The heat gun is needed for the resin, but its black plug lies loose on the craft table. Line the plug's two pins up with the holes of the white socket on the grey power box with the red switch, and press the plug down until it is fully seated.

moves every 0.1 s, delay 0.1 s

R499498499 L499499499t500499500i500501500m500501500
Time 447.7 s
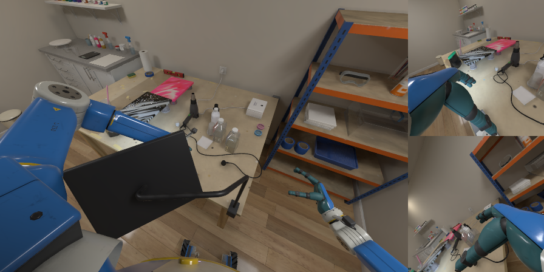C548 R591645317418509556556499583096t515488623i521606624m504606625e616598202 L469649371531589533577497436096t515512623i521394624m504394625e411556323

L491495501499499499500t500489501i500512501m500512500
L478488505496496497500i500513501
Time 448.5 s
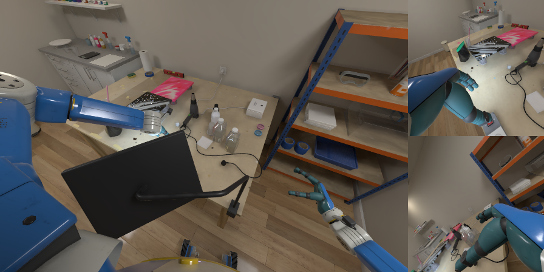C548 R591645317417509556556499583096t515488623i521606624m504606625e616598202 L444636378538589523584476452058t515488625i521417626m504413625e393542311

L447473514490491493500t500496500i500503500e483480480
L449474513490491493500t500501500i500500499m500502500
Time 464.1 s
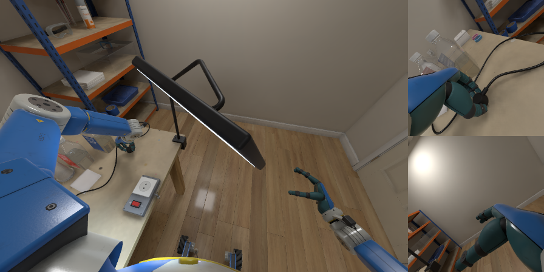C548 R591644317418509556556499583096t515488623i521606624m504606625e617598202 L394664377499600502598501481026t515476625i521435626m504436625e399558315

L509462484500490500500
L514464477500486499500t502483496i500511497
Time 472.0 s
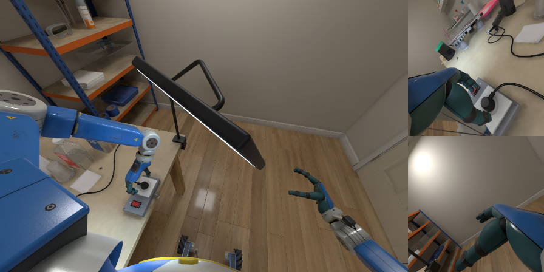C548 R591645317417509556556499583096t515488623i521606624m504606625e616598202 L429652321500600502553498585065t515493624i521414626m504414625e392551310

L505465471512500502500
L506468466514500502500
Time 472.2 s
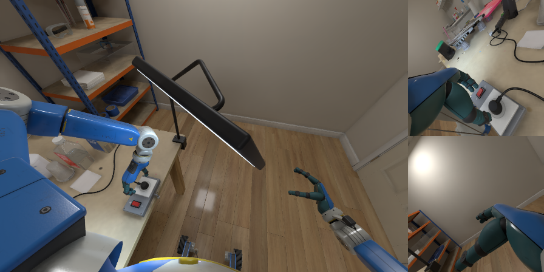C548 R591645317417509556556499583096t515488623i521606624m504606625e616598202 L430645317498599510554492584065t515493624i521414626m504414625e389546307

L506475466513500502500
L505478470512500503500
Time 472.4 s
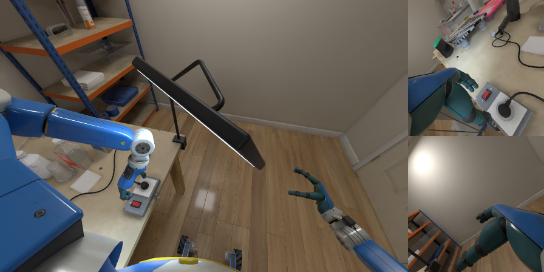C548 R591645318417509556556499583096t515488623i521606624m504606625e616598202 L431640311497598520554485583065t515493624i521414626m504414625e386543304

L503485479508500502500
L502492489504500501500
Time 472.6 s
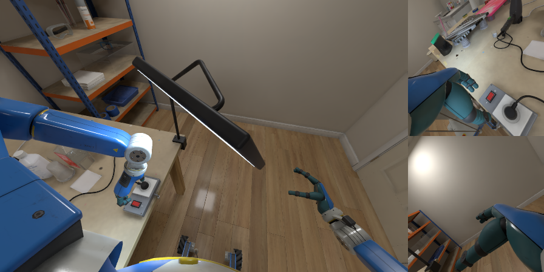C548 R591645318417509556556499583096t515488623i521606624m504606625e616598202 L432637306496596527554480582065t515493624i521414626m504414625e384541303

L500497497
L500499499500500500500
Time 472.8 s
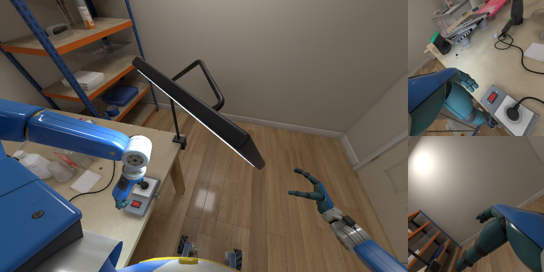C548 R591645318418509556556499583096t515488623i521606624m504606625e616598202 L432636306495596527554479582065t515493624i521414626m504414625e384541303

hold
hold
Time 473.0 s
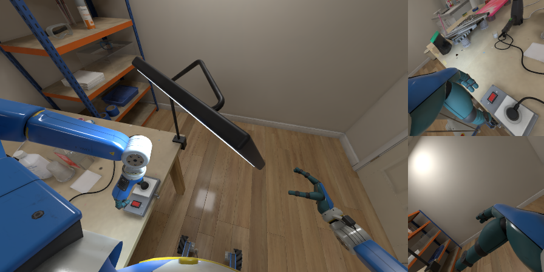C548 R591645318418509556556499583096t515488623i521606624m504606625e616598202 L432636305495596527554479582065t515493624i521414626m504414625e384541302

L499499499
hold
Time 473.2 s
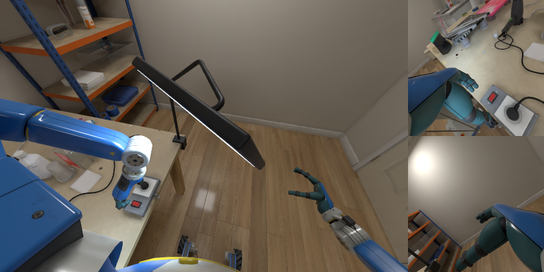C548 R591645318418509556556499583096t515488623i521606624m504606625e616598202 L432636305495596527554479582065t515493624i521414626m504414625e384541303

hold
hold
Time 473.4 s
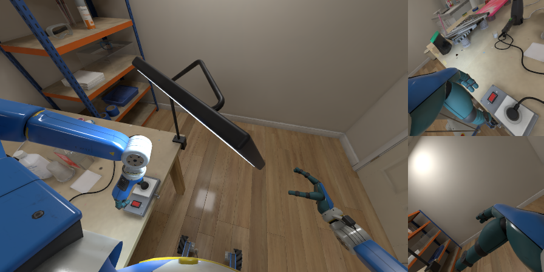C548 R591645318418509556556499583096t515488623i521606624m504606625e616598202 L432636305495596527554479582065t515493624i521414626m504414625e384541302

hold
hold
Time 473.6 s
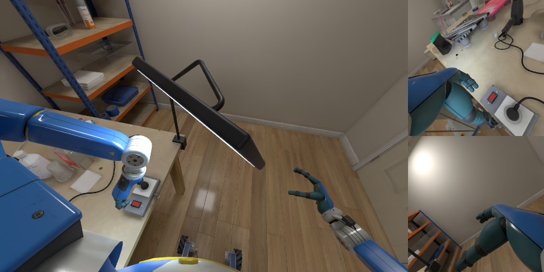C548 R591645318418509556556499583096t515488623i521606624m504606625e616598202 L432636305495596527554479582065t515493624i521414626m504414625e384541302

done
